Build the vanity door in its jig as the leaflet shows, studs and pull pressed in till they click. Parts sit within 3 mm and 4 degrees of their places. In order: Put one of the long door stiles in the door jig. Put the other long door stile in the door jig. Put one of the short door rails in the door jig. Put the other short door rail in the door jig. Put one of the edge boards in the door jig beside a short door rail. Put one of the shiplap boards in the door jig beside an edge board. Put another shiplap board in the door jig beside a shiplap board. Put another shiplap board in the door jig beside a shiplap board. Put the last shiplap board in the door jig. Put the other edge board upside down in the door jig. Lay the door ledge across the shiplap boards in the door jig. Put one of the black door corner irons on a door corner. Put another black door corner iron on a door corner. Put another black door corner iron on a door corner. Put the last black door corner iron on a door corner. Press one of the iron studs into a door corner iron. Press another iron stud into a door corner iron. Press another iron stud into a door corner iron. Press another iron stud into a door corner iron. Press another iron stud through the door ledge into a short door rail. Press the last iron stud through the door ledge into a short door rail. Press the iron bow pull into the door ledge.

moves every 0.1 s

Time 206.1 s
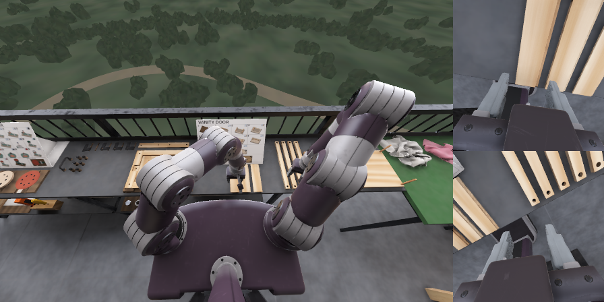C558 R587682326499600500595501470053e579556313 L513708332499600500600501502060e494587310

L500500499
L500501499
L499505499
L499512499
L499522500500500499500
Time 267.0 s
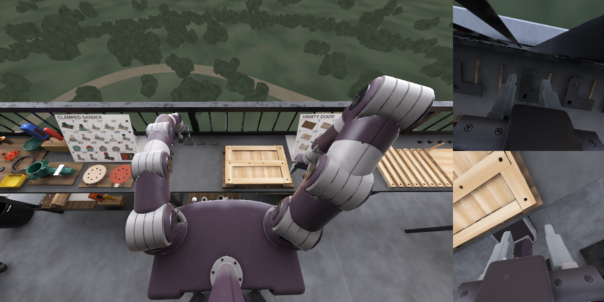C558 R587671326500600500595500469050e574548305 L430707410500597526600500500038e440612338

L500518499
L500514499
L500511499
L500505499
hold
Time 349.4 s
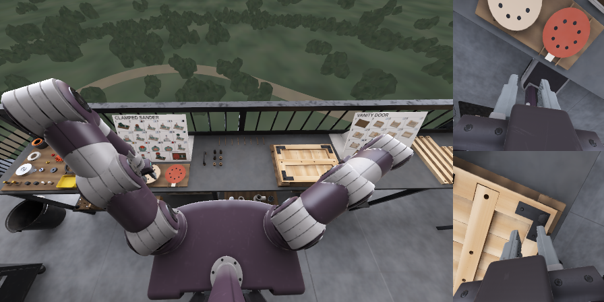C558 R659698340516598510556500417027e611590308 L408672320500600500593500537034e421549304

R435499516500489501500
R433499516500488501500
R434499515499487501500
R434499515499486501500
R433500516500485501500
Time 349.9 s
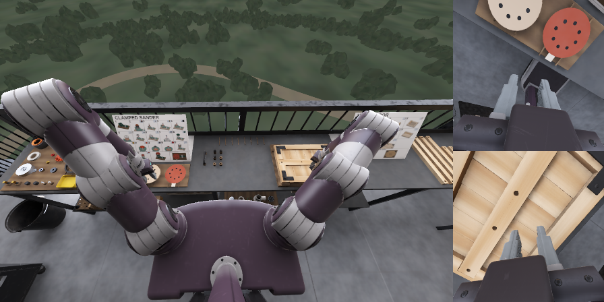C558 R624698349513598513574499433027e596579319 L409672320500600500593500537034e421549303

R434500516500484501500
R433500516500484501500
R433500517500484501500
R433499517500483500500
R431499517500482500500e453499513 Le500499500
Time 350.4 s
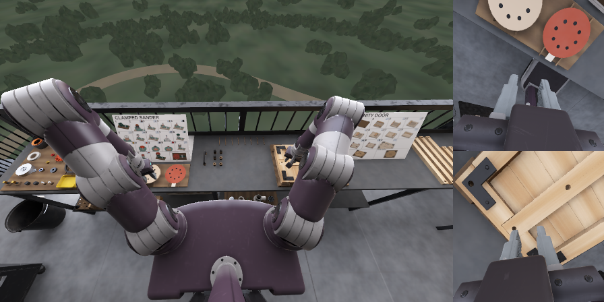C558 R590698358508598516591500458027e576575328 L409672320500600500593500537034e421549303

R431500516500482500500e452501510 Le500500500
R430501515500483500500e452502512
R429501514500483500500e452501512
R431501514500483500500e454501513 Le500501501
R431501513500483501500
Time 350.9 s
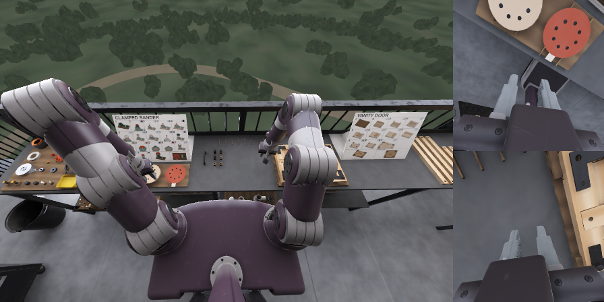C558 R554697368503598517599499489027e551576333 L409672320500600500593500537034e422549303

R433501513500483501500
R433500513500483501500
R433500513500484501500
R434500514500486501500
R434500514500487501500
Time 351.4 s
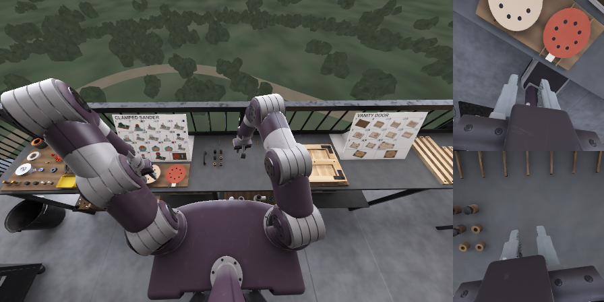C558 R519697376498599517598498518027e528579334 L409672320500600500593500537034e422549303

R435499515501487501500
R435499515501488502500
R443499513500491502500
R452499510500493501500
R466499507500495501500
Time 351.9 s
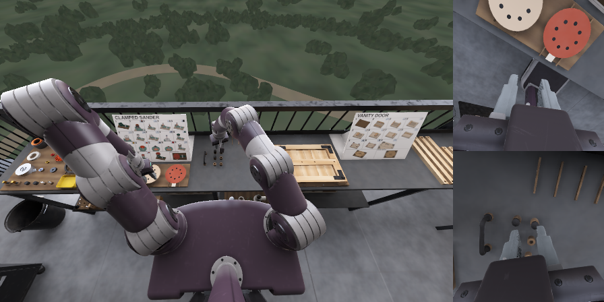C558 R487697383495599516593499536027e512589332 L409672320500600500593500537034e422549303

R479499505500497501500
R490500502
hold
hold
hold
hold
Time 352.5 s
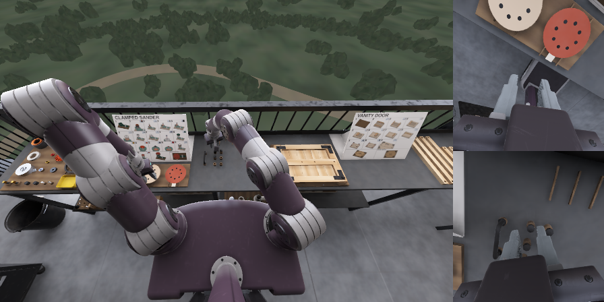C558 R481698385494599516592500539027e510592332 L409672320500600500593500537034e422549303

hold
R502499499
hold
R502499499
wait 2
R501505499
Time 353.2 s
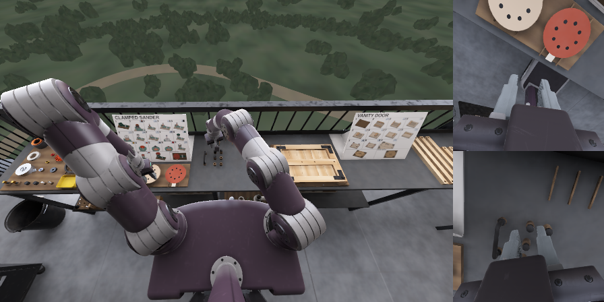C558 R482698385494599516592500539027e510592332 L409672320500600500593500537034e422549303

R501511500501499500500
R501517500
R501520500500499501500
R501519500
R501515500
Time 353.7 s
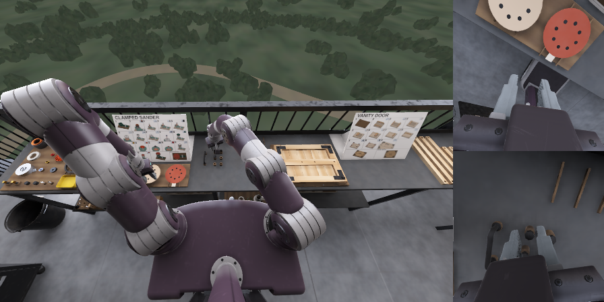C558 R482707385493599516592500540027e510600333 L409672320500600500593500537034e422549303

R501511499
R501509499
R500505499
hold
hold
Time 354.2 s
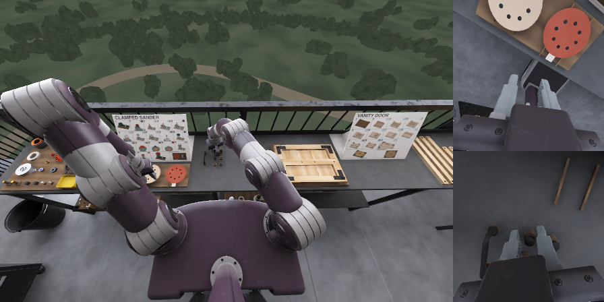C558 R482711385493598516592500540027e509604334 L409672320500600500593500537034e422549303

R501499499500500500473
hold
hold
hold
hold
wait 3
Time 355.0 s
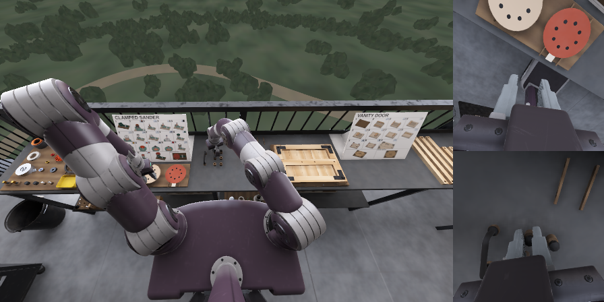C558 R482711385493598516592500540015e509604334 L409672320500600500593500537034e422549303

R501491499
R502481499
R504468499
R511462499
R533471500500504500500
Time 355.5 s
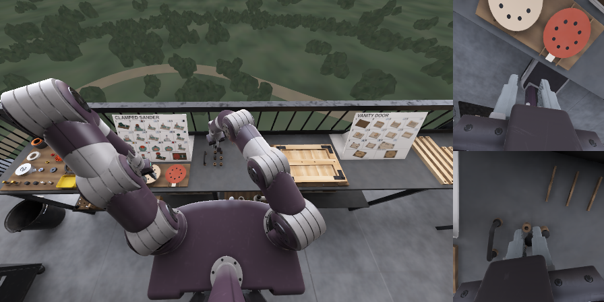C558 R485698385493598517592500539015e511593333 L409673320500600500593500537034e422549303

R556484502500508499500
R568494503500510499500
R571499503500512500500
R572501503500514500500
R571500503499515499500
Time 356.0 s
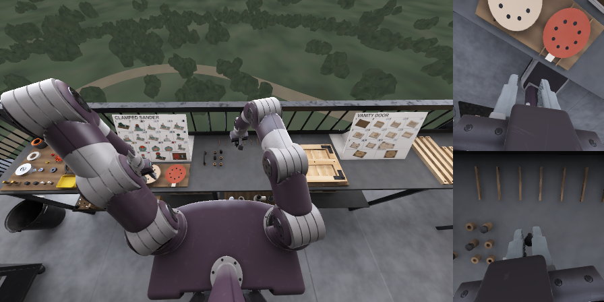C558 R521696387496598518598501519015e530583336 L409672320500600500593500537034e422549303

R571500503499515499500
R572500503500515500500
R572500503501515500500
R572500503500515500500
R572500503500514499500
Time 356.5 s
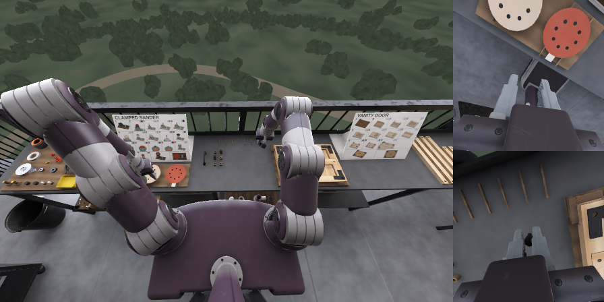C558 R558696389500598517600502491015e552583338 L409672320500600500593500537034e422549303

R570501502500513499500
R564501502500511499500
R553501502500508499500
R537504501
R520507500501502498500
